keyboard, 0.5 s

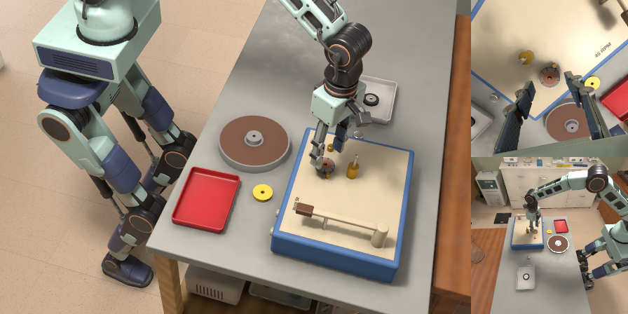R 211 906 823, 0 100 0, -74 0 -68, 59. Base. Camera 1822, 1 75 66, 100 -1 0

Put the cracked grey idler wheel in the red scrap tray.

> a1 f13
